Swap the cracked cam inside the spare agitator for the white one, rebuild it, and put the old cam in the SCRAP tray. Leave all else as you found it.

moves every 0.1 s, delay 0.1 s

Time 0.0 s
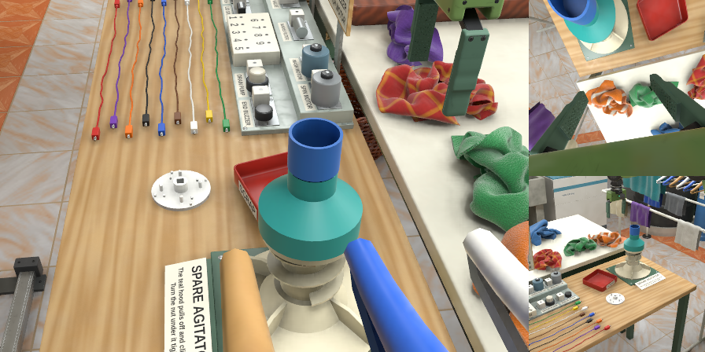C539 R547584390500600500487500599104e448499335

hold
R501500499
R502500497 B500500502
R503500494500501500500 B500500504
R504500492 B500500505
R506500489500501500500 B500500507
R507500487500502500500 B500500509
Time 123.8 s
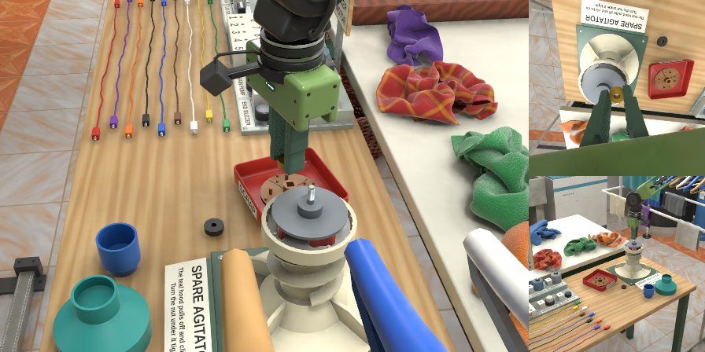C539 R509609382500600500450500587020e426482333

R507514495
R500513500
hold
hold
hold
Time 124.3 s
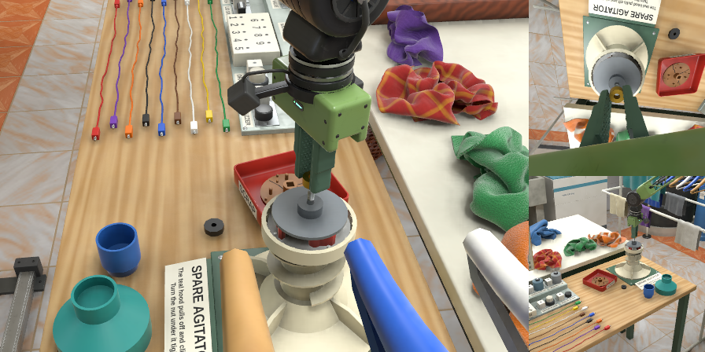C539 R514612378500600500450500587020e430484332

hold
R500502500
R501504500
R501505500
R500505500
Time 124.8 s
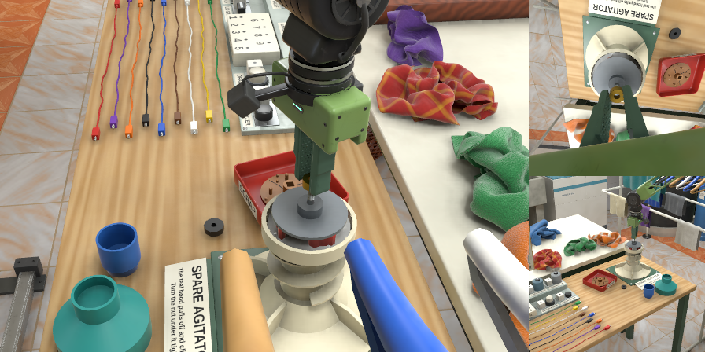C539 R514614378500600500450500587020e431485333

R500505500
R500505500
R500505500
R500505500
R500505500
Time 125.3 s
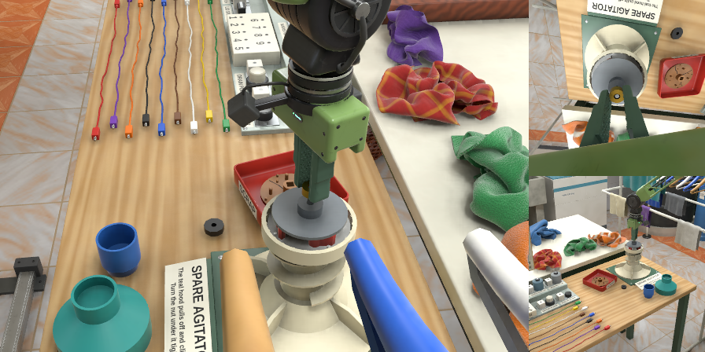C539 R514616378500600500450500587020e432485333

R500505500
R500505500
R500506500
R500505500
R500505500
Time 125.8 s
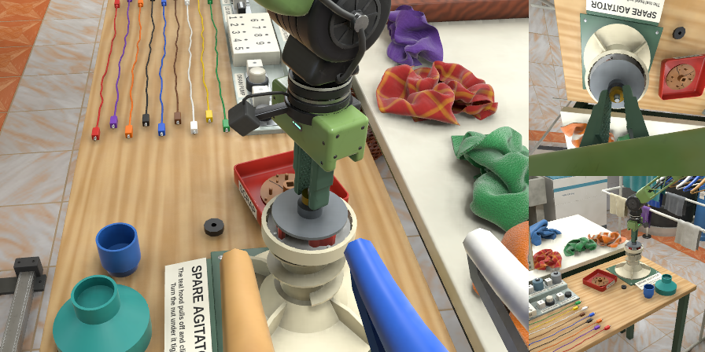C539 R514619378500600500450500587020e433487334

hold
hold
hold
R500501500500500500511
hold
hold
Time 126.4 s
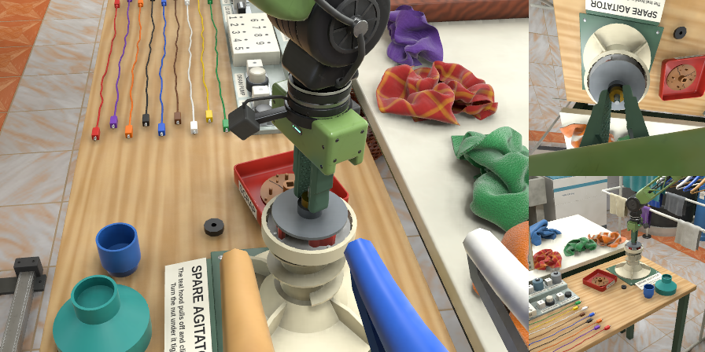C539 R514620378500600500450500587022e433487334

hold
R500494500
R500485500
R496477504500501500500
R491473510500503500503
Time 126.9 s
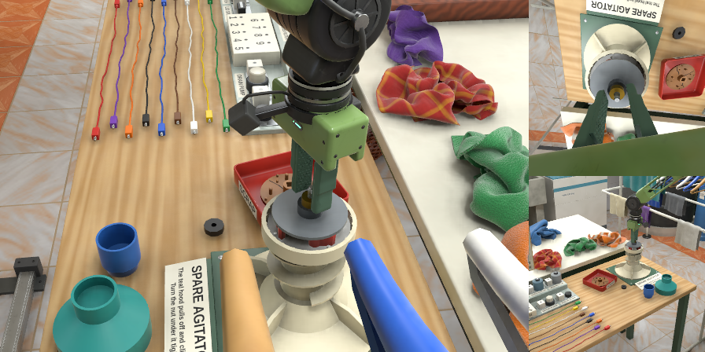C539 R514617378500600500450500587031e432486333

R482479521500506500506
R472496532500510500500
R467516538500511500500
R468528537500510500500
R471537532500509500500
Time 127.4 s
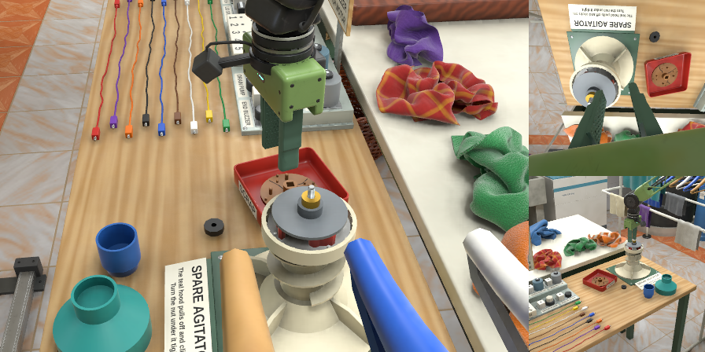C539 R503612391500600500462500592037e424483339

R475544528500509501500
R478547524500508501503
R479548523501507500500
R479549523501507500500
R480548523500507500500
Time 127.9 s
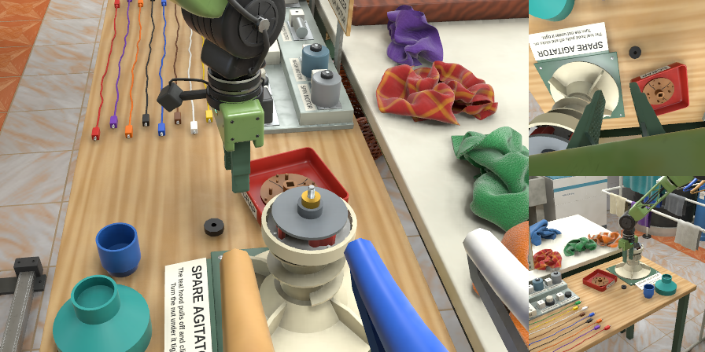C539 R490635406500600500477500597040e426491354

R482547521500506500500
R484544518501505500500
R489537512501504500503
R495529506
R499517502
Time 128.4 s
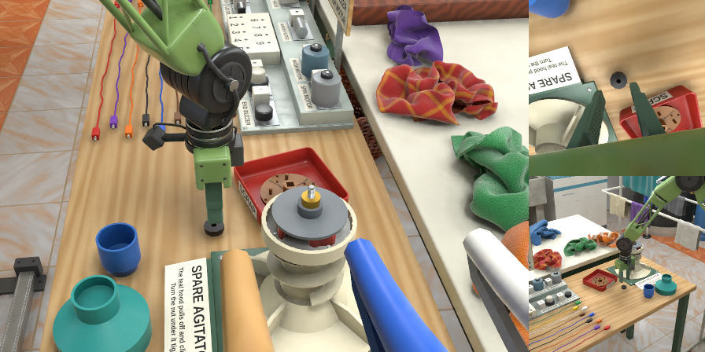C539 R481659416500600500487500599043e431503368

R500507500
hold
hold
hold
hold
hold
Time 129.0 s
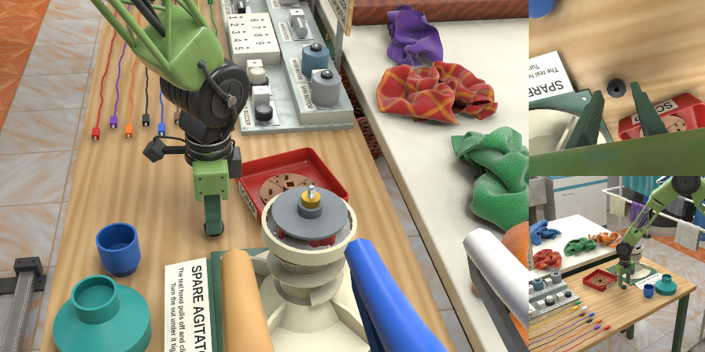C539 R481663417500600500487500599043e433506370

R500507500
R500513500
R501515500
R500511499
R500507499
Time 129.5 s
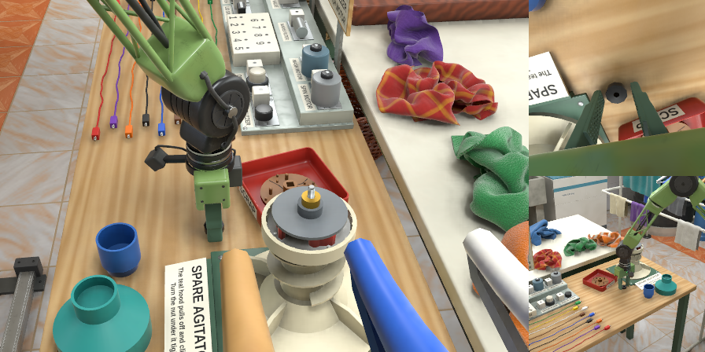C539 R481669416500600500487500599043e435509372

R500503500
hold
R500500500500500500481
hold
hold
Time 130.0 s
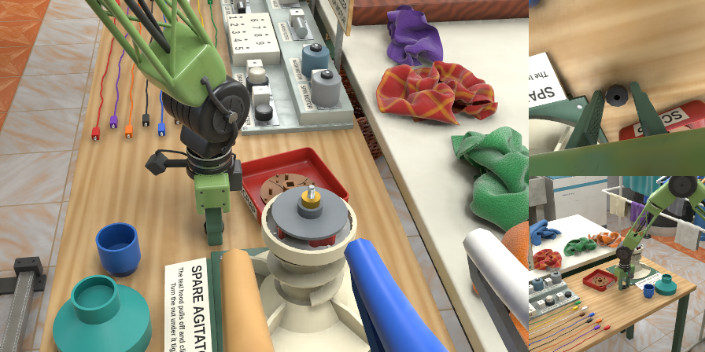C539 R481669416500600500487500599033e435509372

hold
hold
hold
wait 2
R500490500
R501479499500498500500
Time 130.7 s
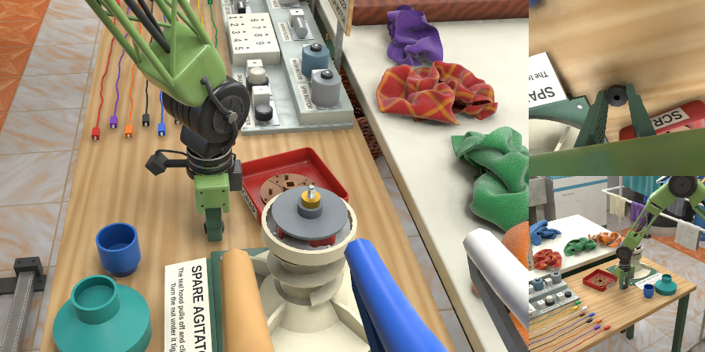C539 R481669416500600500487500599029e435509372

R503473496500491500500
R506475493499482500500
R510473489500472500500
R513470486500464500500
R514468485500461500500
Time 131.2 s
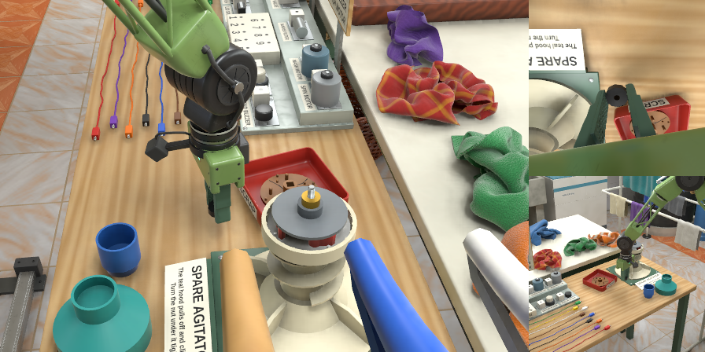C539 R484655413500600500457500590029e432502366

R513468485500461500500
R514468484500461500500
R514468484499460500500
R514468484499460500500
R513469485500461500500
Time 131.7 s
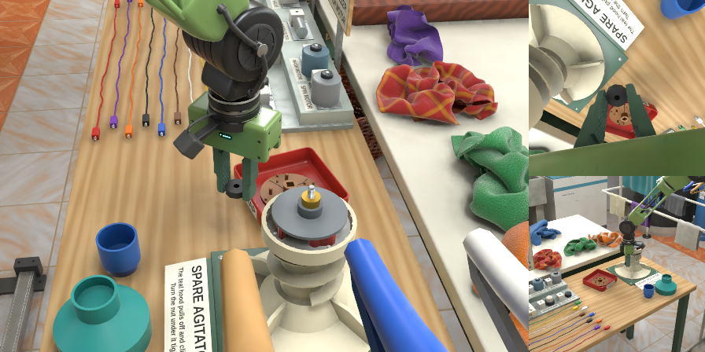C539 R492638404500600500408500538029e429493354

R514469484500461500500
R514469485500461500500
R513473487500461500500
R512477487500461500500
R513479485500462500500
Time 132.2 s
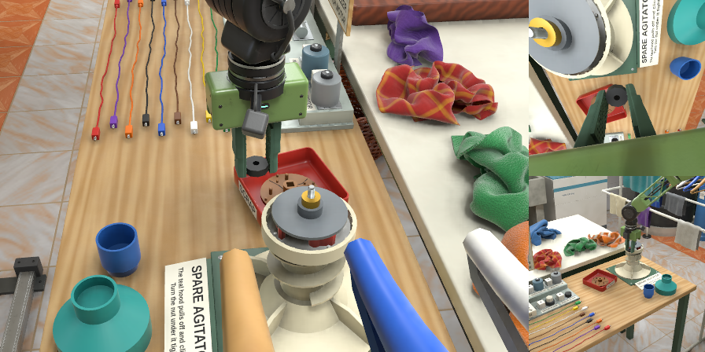C539 R499622396500600500405500468029e426486345

R514479484500463500500
R515481483500462500500
R515484484500461500500
R513486485500461500500
R513487485500461499500
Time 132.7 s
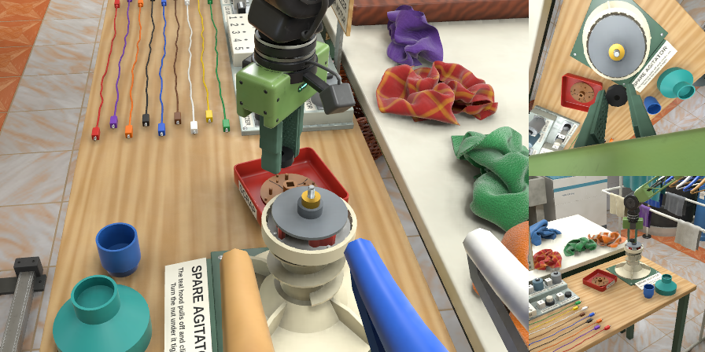C539 R506612388499600500449500414029e426483338

R514488485500461499500
R514489485500461500500
R513494485500463500500
R511500487500468500500
R507509492500480500500
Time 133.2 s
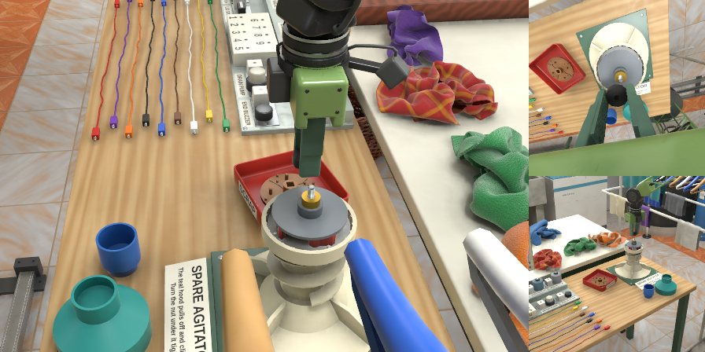C539 R513607380500600500516500401029e427482332

R503515497
R500512500
hold
hold
hold
R500501500
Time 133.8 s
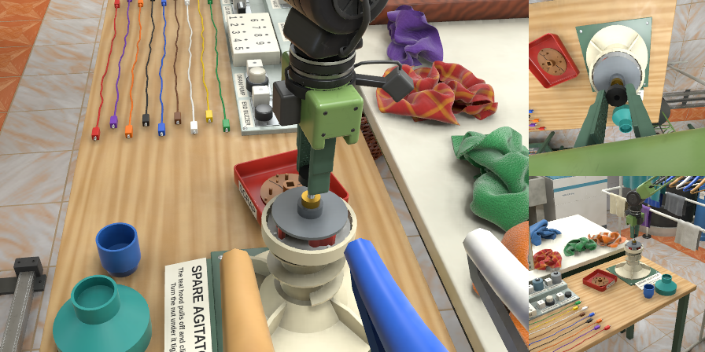C539 R514612379500600500527500404029e430484332

R500503500
R500505500
R500505500
R500505500
R500505500
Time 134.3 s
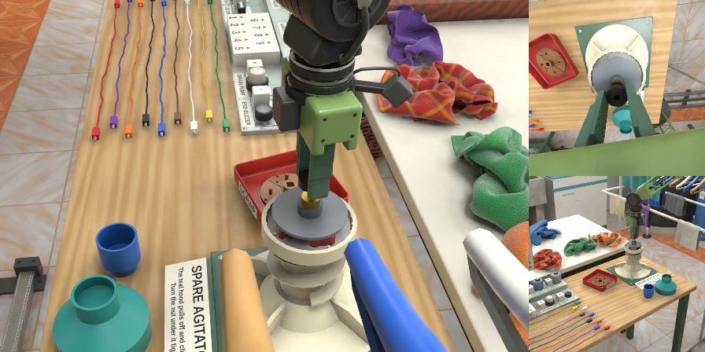C539 R514614379500600500527500404029e431485333

R500505500
R500505500
R501504500
R500502500
hold
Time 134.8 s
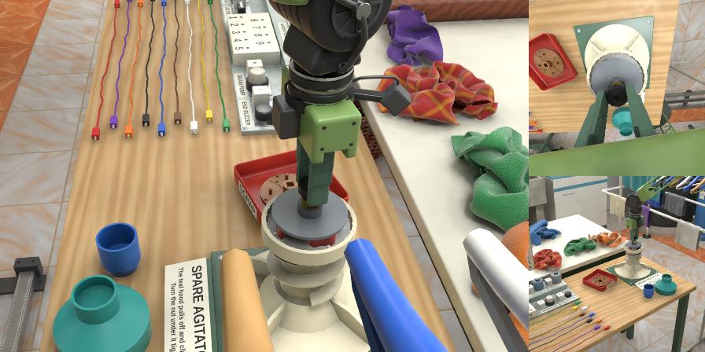C539 R514616379500600500527500404029e432485333

hold
R500501500500517500500
R500501500500534500500
R500501500500542500500
R500501500500542500500
R500501500500543500500
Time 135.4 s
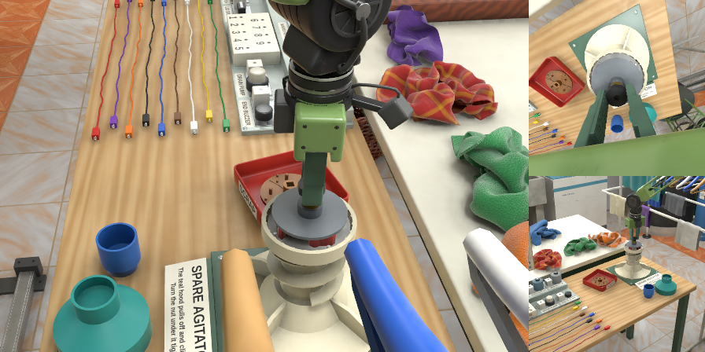C539 R514616379500600500481500402029e432485333

R500501500500543500500
R500501500500543500500
R500501500500543500500
R500501500500543500500
R500501500500542500500
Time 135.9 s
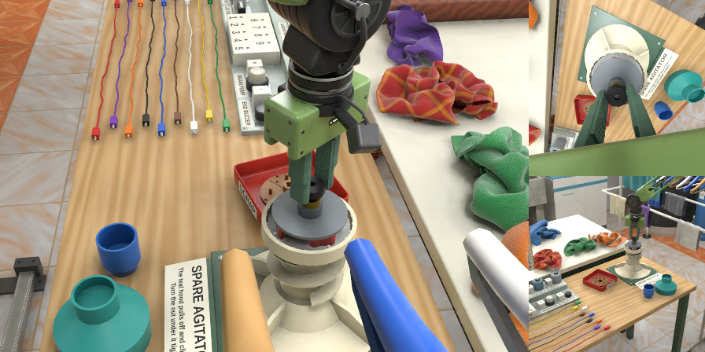C539 R514616379500600500422500437029e432485333

R500501500500542500500
R500501500500543500500
R500501500500543500500
R500501500500543500500
R500501500500543500500
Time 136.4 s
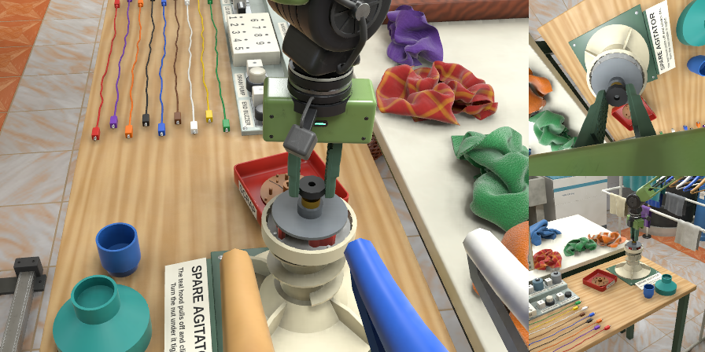C539 R514616379500600500400500510029e432485333

R500501500500542500500
R500501500500542500500
R500501500500543500500
R500501500500543500500
R500501500500542500500
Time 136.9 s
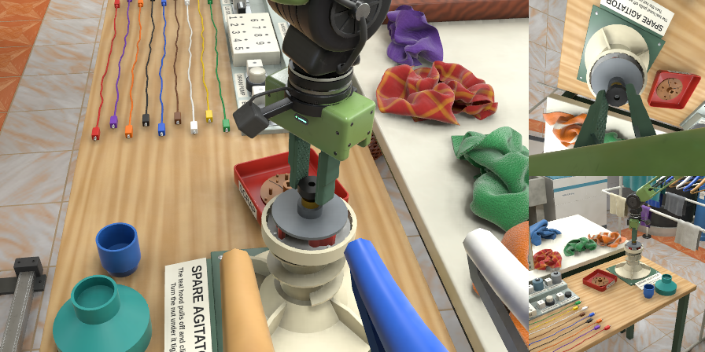C539 R514616379500600500436500577029e432485333

R500501500500542500500
R500501500500542500500
R500501500500542500500
R500501500500542500500
R500501500500543500500
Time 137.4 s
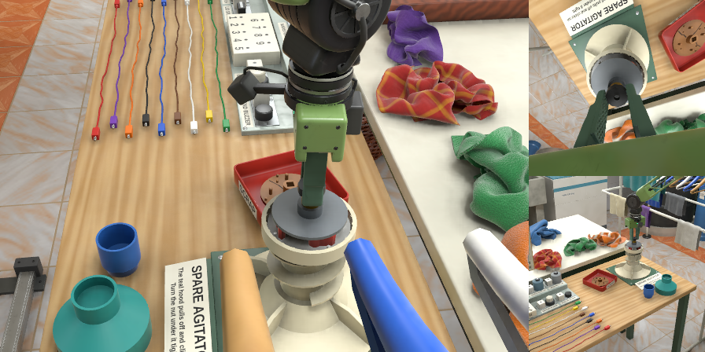C539 R514616379500600500509500600029e432485333

R500501500500543500500
R500501500500542500500
R500501500500542500500
R500501500500542500500
R500501500500542500500
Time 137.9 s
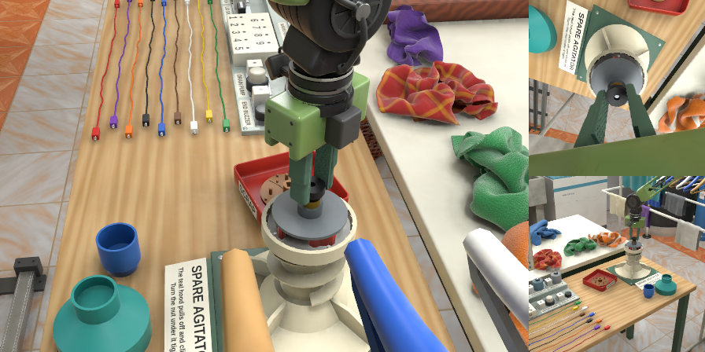C539 R514616379500600500581500559029e432486333

R500501500500542500500
R500501500500542500500
R500501500500542500500
R500501500500542500500
R500501500500543500500
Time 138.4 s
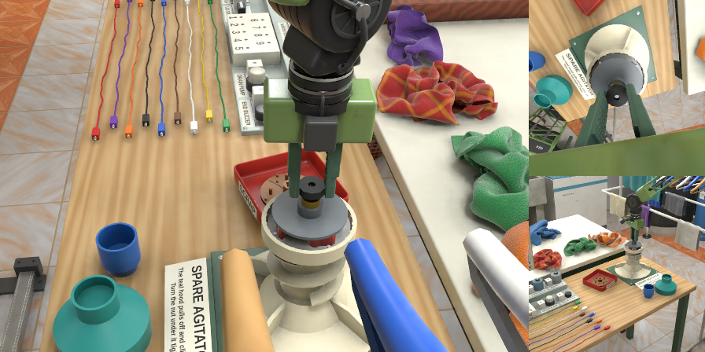C539 R514616379500600500599500485029e432486333

R500501500500543500500
R500501500500542500500
R500501500500533500500
R500501500500516500500
R500501500500504500500
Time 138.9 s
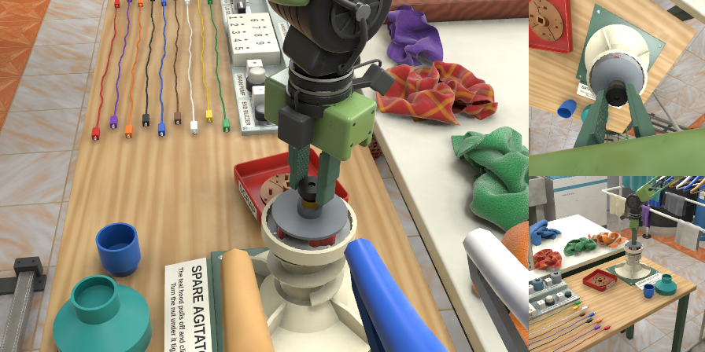C539 R514616379500600500569500428029e432486333

hold
hold
R500501500500498500511
R500501500500494500500
R500501500500480500500
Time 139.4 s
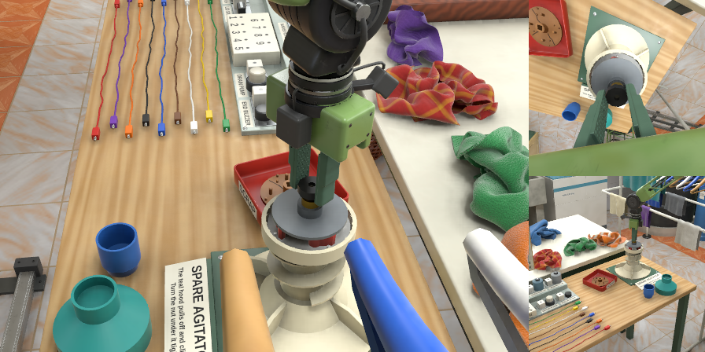C539 R514616379500600500568500426033e432486333

R500500500500465500500
R500500500500458500500
R500500500500458500500
R500500500500458500500
R500500500500458500500
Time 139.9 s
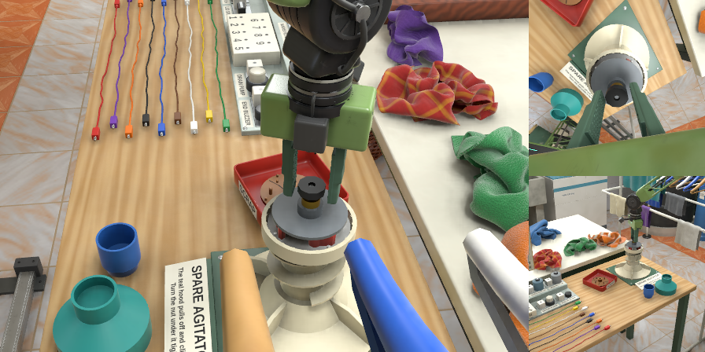C539 R514616379500600500598500482040e432486333

R500500500500458500500
R500500500500458500500
R500500500500457500500
R500500500500457500500
R500500500500458500500
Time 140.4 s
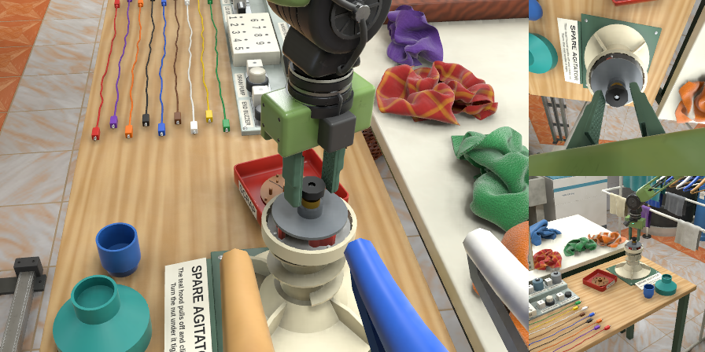C539 R514616379500600500582500557040e432486333

R500500500500458500500
R500500500500458500500
R500500500500458500500
R500500500500458500500
R500500500500458500500
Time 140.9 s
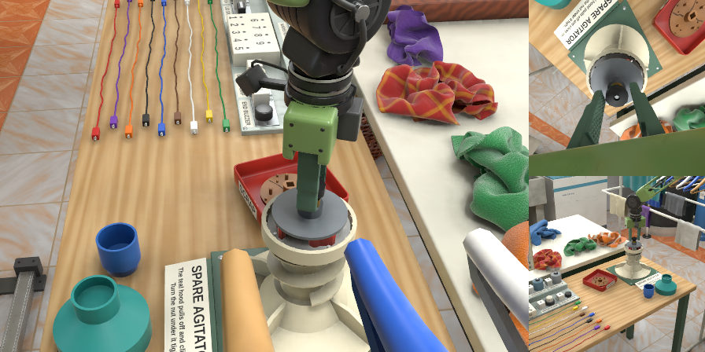C539 R514616379500600500511500599040e432486333

R500500500500458500500
R500500500500457500500
R500500500500457500500
R500500500500458500500
R500500500500458500500
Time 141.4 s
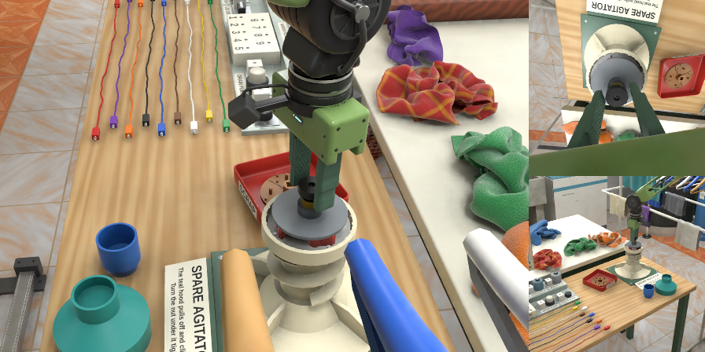C539 R514616379500600500444500583040e432486333

R500500500500458500500
R500500500500458500500
R500500500500458500500
R500500500500457500500
R500500500500457500500
